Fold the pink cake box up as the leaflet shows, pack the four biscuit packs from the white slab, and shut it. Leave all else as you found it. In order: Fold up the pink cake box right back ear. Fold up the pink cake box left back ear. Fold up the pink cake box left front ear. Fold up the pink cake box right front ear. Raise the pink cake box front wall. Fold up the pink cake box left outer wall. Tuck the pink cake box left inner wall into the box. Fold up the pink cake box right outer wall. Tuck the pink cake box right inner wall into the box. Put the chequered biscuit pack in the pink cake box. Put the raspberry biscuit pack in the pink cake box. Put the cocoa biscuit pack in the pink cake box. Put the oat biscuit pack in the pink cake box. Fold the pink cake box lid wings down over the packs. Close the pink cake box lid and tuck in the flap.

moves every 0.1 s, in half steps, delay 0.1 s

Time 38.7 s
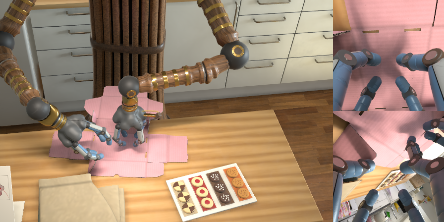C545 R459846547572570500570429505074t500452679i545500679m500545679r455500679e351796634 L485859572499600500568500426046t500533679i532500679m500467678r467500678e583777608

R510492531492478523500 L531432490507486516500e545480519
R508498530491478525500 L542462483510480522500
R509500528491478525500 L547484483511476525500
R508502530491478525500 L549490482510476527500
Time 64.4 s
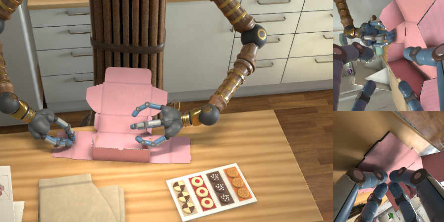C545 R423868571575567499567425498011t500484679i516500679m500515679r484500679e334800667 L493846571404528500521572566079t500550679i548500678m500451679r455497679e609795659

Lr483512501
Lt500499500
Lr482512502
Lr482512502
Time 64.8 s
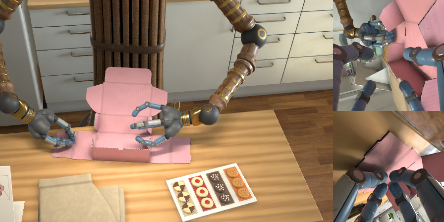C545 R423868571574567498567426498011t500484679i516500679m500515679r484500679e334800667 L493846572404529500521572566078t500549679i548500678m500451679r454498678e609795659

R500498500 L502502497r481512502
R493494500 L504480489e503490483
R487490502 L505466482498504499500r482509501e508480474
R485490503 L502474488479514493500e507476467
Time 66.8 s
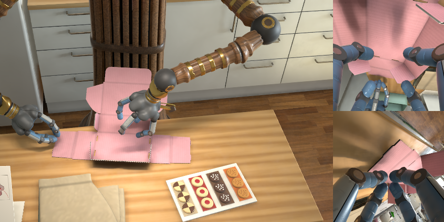C545 R407863571575567498567425498011t500484679i516500679m500515679r484500679e329796672 L484842569464593503574531440078t500549679i548500678m500451679r451500679e602749608

R485504503 L482540511490522453500
R489508503 L484560507493520452500
R494512503 L491580504495514460500e384504436
R501514503 L497596505497506477500e421534469
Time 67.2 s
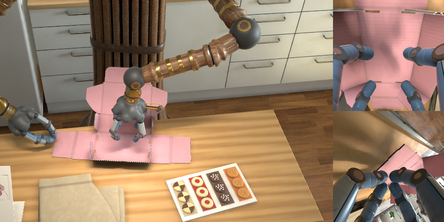C545 R404865571575567499567425498011t500484679i516500679m500515679r484500679e328796672 L482855570496600500570503428078t500549679i549500678m500451679r451500679e578744591

R503512502 L501594505498502492500e457552494
L505570503e477544503
L505544503
L502528504
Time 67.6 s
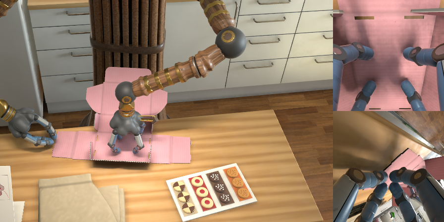C545 R404867571574567498567425498011t500484679i516500679m500515679r484500679e329796672 L482870570500600500569500428077t500549679i549500678m500452678r452500678e572752590

L502524504500500500500
L502526504
Li500499501
Lr499499501
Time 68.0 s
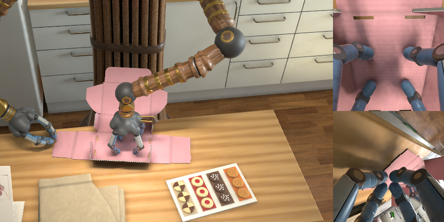C545 R404867571575567498567425498011t500484679i516500679m500515679r484500679e329796671 L482871570500600499569499428078t500549679i549501678m500452678r452501678e572753590

Li500499502m499499502
R504502500 Lr499499501
R509512496
R517518494499500502500 Lr499498502
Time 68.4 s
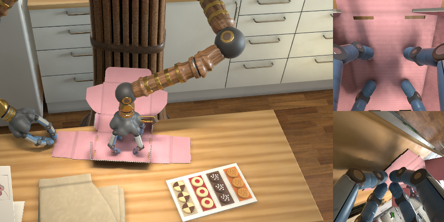C545 R405869571574567498567425498011t500484679i516500679m500515679r484500679e330797671 L482871570500600500569500428077t500549679i549500678m500452678r452501678e572753590

R523510497 Lm499499502
R523496500 Lm499498502
R516486500 Li500499502
R513478501t500499501 Lm498498502
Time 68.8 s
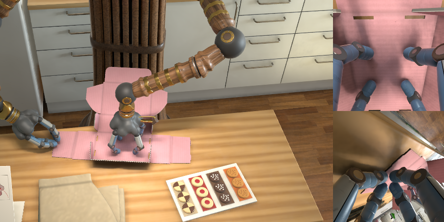C545 R408869570574568498568426499014t500482680i516500679m500515679r484500679e331797670 L482870570500600500569500428077t500549679i549501679m501452678r452501678e572753590

R515470502 Li500498502
R521464500 Lr498497502
R528462500t500505497e492490491 Lm498497502
R537462500t500507497
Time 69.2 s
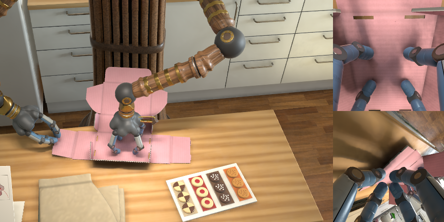C545 R409862570573568498568427498016t500480681i516500679m500515679r484500679e328794670 L482870570500600500569500427077t500549679i549501679m501452679r452501679e572753590

R548466500t500507497 Lr497497502
R560472500t500505498 Lm497497502r497496502
R564480500t500499501 Lm497496502
R564486500t500493504
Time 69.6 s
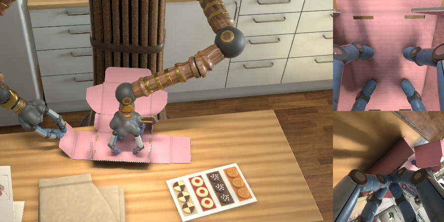C545 R419854570573568498568427499003t500493674i516501679m500515679r484501679e329794667 L482870570500600500569500427077t500548679i549500679m500452679r452501679e572753590

R567492499t500491505r500499500e515508478 Lr497496502
R567500499t500489506i500498500e518508476 Lr497496502
R564510500t500487507e522514478
R560522500t500486508e524518479
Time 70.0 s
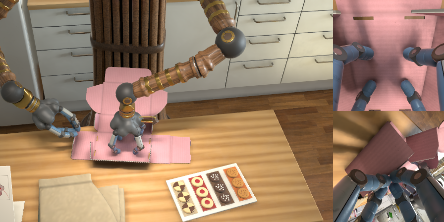C545 R433853570574567498567426499004t500491675i516500679m500515679r484500679e332796662 L482870570500600500569500427077t500548679i548500679m500451679r452500679e572753590

R551536499500500504500t500485508e525516477 Lr496496502
R539546500499500509500t500489505e524512479
R527552502499500509500e522510482
R515550502500500507500t500497501e516510488 Lt500501500i501499501
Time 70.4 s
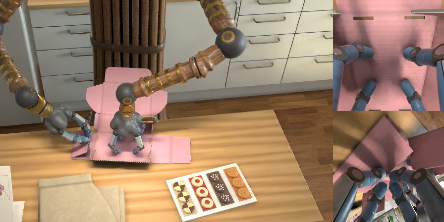C545 R441863570571571499571429499017t500479682i516500679m500515679r484500679e337798658 L482870570500600500569500427077t500548679i548500679m500451679r452500679e573753590

R502538501t500499500
R493524500t500499500 Li502499501
R490512501499500502500t500499501
R479500500 Lt500502501
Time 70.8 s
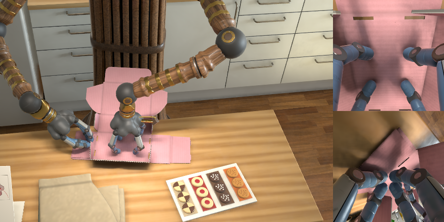C545 R441868570570572499572430499010t500486678i516500679m500515679r484500679e338800658 L482870570499600500569501427077t500548679i548500679m500451679r452500679e573753591

R453482501499500497500
R430474501501500491500t500494503 Lm497496502
R418488502499500490500e478492534 Li502499502
R433504501501500491500e486496524 Lm497496502r495496502
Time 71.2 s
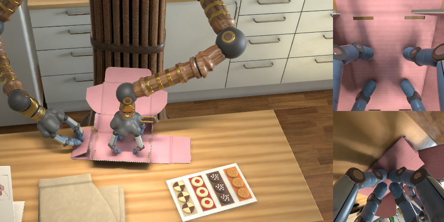C545 R427865570573569498569427499016t500480681i516500679m500515679r484500679e334798665 L482870570499600500569500428077t500548679i548500679m500451679r452500679e573753591

R472514500t500502499
R504514500t500504498 Lm497496502
R512506500 Lm497496501
Rm500501500
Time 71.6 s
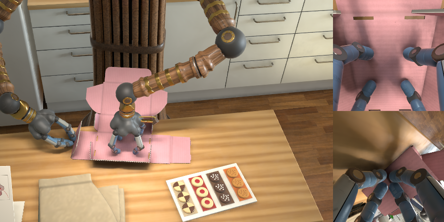C545 R424867570574567499567426499012t500483680i516500679m500515679r484500679e334799666 L482870570500600500569500428077t500548679i548500679m500451679r452500679e573753591

R502500501t500501499 Lm497496501
hold
Rm500502501 Li503499502
hold
R503506499 Lt500503501
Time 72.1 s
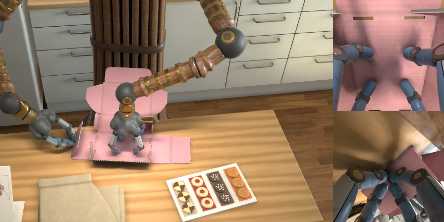C545 R424868570574567499567426499012t500484679i516500679m500515678r484500679e334799666 L482870570500600500569500427077t500548679i548500679m500451679r452500679e572753590

R504516500m500502501 Lr494496502
R513514501
R523504500
R522494501496496500500 Lt500503500
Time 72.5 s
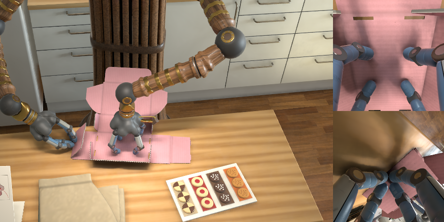C545 R426869570574567499567426499011t500485678i515499679m500516679r484500679e335800665 L482870570500600500569500427078t500548679i548500679m500451679r452500679e572753590

R517486503491492499500i501502501m499500500
R514474503490492501500i502503501m500499500r499501501 Li503499502r494496502
R517464503490492501500t500502499
R524460502489488499500t500504499i502502501e494488490 Lm496496502
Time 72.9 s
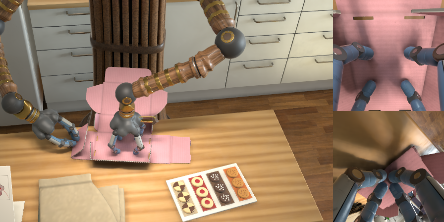C545 R427865570573568498568427506016t500481680i515500679m500516679r484500679e334799665 L482870570500600500569500427079t500550679i549500679m500451678r452500678e572753590

R529462502488486498500t500505498e495490488 Lt500501500i503500502
R536466502486486497500t500506498e500496488 Lm496495502
R540472502486488497500t500506498i501499501 Lt500500501
R540480502488488498500t500504499 Li504499502
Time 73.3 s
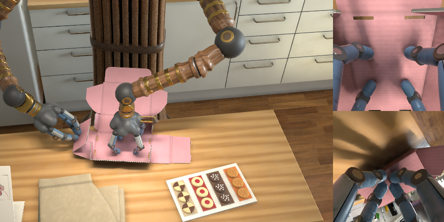C545 R431857571573568498567428519011t500485678i515502679m500516679r484500679e332796663 L482870570500600500569500427079t500551679i549500679m500452678r452501678e572753590

R533490503490490497500t500501500i501497501 Lt500499501r493495503
R497502505490490497500t500498501i502495501 Lt500499500
R458512506489488499500i503494501
R451502504489488503500t500497501i503495501 Lt500499500
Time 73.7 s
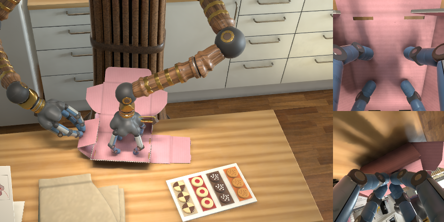C545 R431855571574567499565430530009t500487678i515501679m500516679r484500679e332796665 L482870570500600500569500427079t500549679i548499679m500451679r452499679e572753590

R468484503488490509500i501499500 Li504501502
R482478503489490515500i499501500 Lm496496502
R487478502492490514500e478466483 Lr493497502
R493484500495494509500
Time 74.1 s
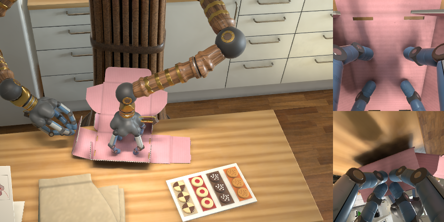C545 R424852572569573498567437540012t500485679i516499679m500516679r484500679e327791664 L482870570500600500569500427079t500549679i548499679m500451679r452499679e572753590

Lm496496503
Lt500499500i505502502
Lm496497503
R502498501499498502500t500498500i501501500m500502500r499500500 L501524505r492497502
R505478499497496505500t500493500i507501500m500507500r493500500 L501504505
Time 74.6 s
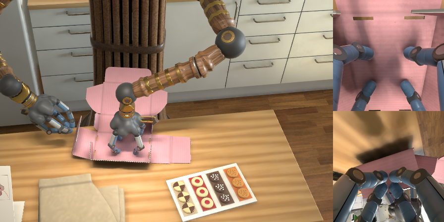C545 R423851572567574499568440543012t500484679i516499679m500516679r484500679e326789663 L482870570500600500569500427079t500550679i548500679m500451679r451499679e573753590

R510456494494492510500t500496500i502500500m500502500r498500500 L502476504500498500500t500497499
R517448494491488516500t500495500i506500500m500506500r494500500 L503440499t500499499m497495501r496499501e508462493
R525450496491488520500t500492500i509500500m500509500r491500500 L505410496i498499499m502501498r504502499
R532464500493488521500t500487500i515500500m500515500r486500500 L516414496499494509500t500501501i496499499m503503498r506503499
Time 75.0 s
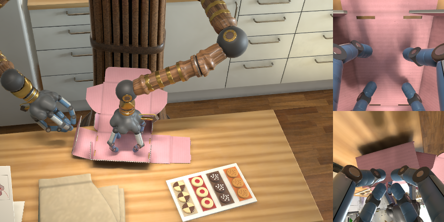C545 R425843570560580499570449550023t500478679i520500679m500520679r479500679e324782655 L482862569500600500569500428080t500548678i553501681m496448681r444497681e575745590

R538478501493488521500t500483500i518500500m500518500r482500500 L527432493502486520500i496499498m503503498r506502498
R546488501495490520500t500482500i519500500m500519500r481500500 L533448487504482525500
R548492500495490520500t500486500i515500500m500515500r484500500e524466426 L532456484506480526500
R547496499494490522500 L530466480508480526500
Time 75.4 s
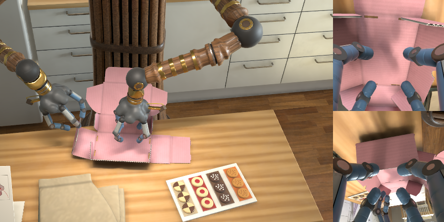C545 R433839570546589500572462558063t500458679i540500679m500540679r460500679e327774641 L487847567486599500576511436078t500549679i549500679m499451679r451499679e592743599

R546496501496490523500t500499500i502500500m500502500r498500500 L526474478509482524500e554512542
R549498503496490523500t500497500i503500500m500503500r497500500 L522480478509482524500
R552500502496492523500t500498500i503500500 L521482475509482524500
R556502502497494521500 L523484476511482525500
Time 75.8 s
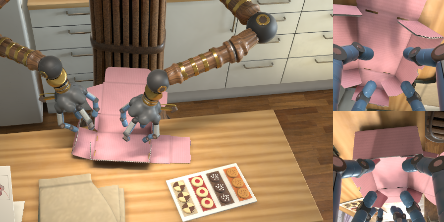C545 R443838570530595500573477565074t500453679i546500679m500547679r453500679e336768624 L492841561468595504581529449078t500549679i548500678m499451679r451499678e603746608

R561506503498494520500 L524486474510482527500
R561510503498494520500 L523486476508482526500
R559510502498496520500e581482431 L521486475509482524500
R559512502499496518500e585482436 L520486477511482525500
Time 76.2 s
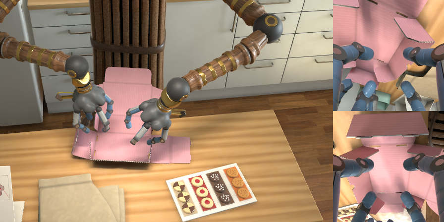C545 R456840569515599500573489568077t500452679i549500679m500548679r451500679e352764609 L496838556450586505579548463078t500549679i548500678m499451679r451499678e610755618

R558514503499496518500t500499500i501500500m500501500r499500500 L520486477511482525500
R547524502500498516500 L520486477509482524500
R536536502500498512500t500499500 L518486476509482524500e502540529
R521548503499498506500m500501500 L513488477509484524500e498540524
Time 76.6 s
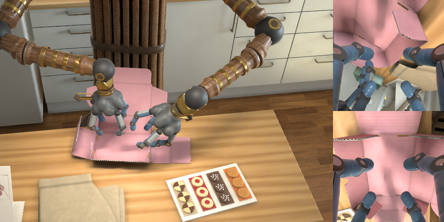C545 R467845569502600500572498569079t500451679i549500679m500549679r451500679e368763600 L501835550434575504573565478078t500549679i548500678m499451679r451499678e613764627

R508556502 L507490479509484524500e492548523
R499558502 L496498484511486525500e484556521
R497556501 L486502488512488528500e476560518
R498558503 L475508491511490529500e466564515
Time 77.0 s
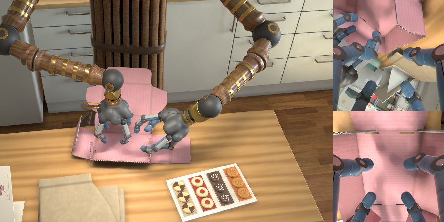C545 R469857569500600500572500570080t500451679i550500679m500550679r450500679e372769601 L501833545421561502561579492078t500549679i548500678m499451679r451499678e611774632

R500558504 L468516491509492528500e459566511
R501550503 L471528490505494519500e458552497
R499542502 L479540484
R497530501 L489530487
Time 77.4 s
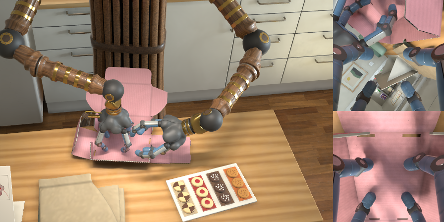C545 R470869569500600500572500570080t500451679i550500679m500550679r450500679e374774603 L495837542412547501547588499078t500549679i548500678m499451679r451499678e603785633

R496524502
R496526502
hold
Rt500501500i499500500m500499500r502500500
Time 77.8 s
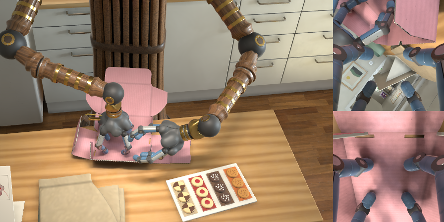C545 R470871569500600500572500570080t500451678i549500678m500550678r451500678e374774603 L495840541412547501547588499078t500549679i548500678m499451679r451499678e602786632

Rt500504499i494500499m500494499r506500499
Rt500507499i490500498m500490498r511499498
Rt500508498i488500497m500487497r512499497
R497524505500500500500i490499498 L495504504501500503500
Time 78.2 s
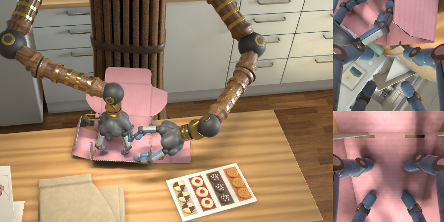C545 R469871569500600499572501570074t500453677i545501677m500546677r457500677e374774603 L494840541412547501547588499078t500549679i548500678m499451679r451499678e602786632

Rt500504500i497499500m500495500r502500500 L492516514501500510500
Rt500501501i503500502m500502502r497500502 L491518525501500514500
Rt500499501i505500502m500505503r494500502 L493504537499500513500
Rt500499501i507500502m500506503r493500502 L495494545499500509500t500502500e508520539
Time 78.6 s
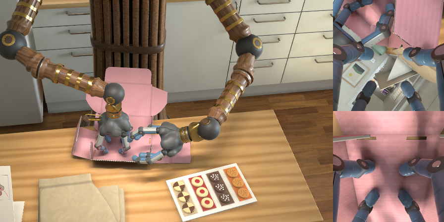C545 R469871568499600498572502569065t500455677i539500675m500539675r462500676e375774602 L493842544409540501540591500075t500546679i548500678m499451679r451499678e600793638

Rt500498502i508500503m500507504r492500503 L495496550500500507500t500504500e510516538
Rt500498502m500508504r492500503 L493502549500500507500t500505500e506520538
Rt500497502i508500503 L492506546500500507500t500506500e502522536
R500510507i508500503m500509503r492500502 L493508537t500507501
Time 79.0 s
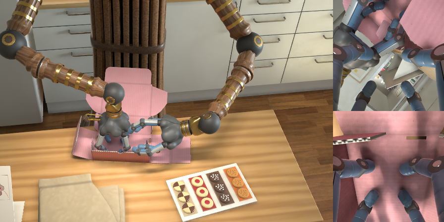C545 R469871568499600498572502569065t500454677i540500676m500539675r460500676e375774603 L493841554407536500536593499074t500545678i548500678m499451679r451499678e603796647

R497484505504498498500 L495506520502500504500
R495452501499498497500 Lt500507502
R490416497489500499500t500498500i504500501m500505501r496500501e471458490 Lt500508502
R489404491479500500500e471448486
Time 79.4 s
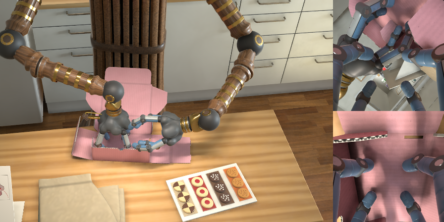C545 R469864568500600497571502570076t500452679i547500678m500547678r452500678e371770602 L493842557406535500535594500075t500546678i548500678m499451679r451499678e604796649

R490414478475500499500t500499500 Lt500509502
R491438460477500500500
R494470446478500501500
R498504448484500500500 Lt500508502
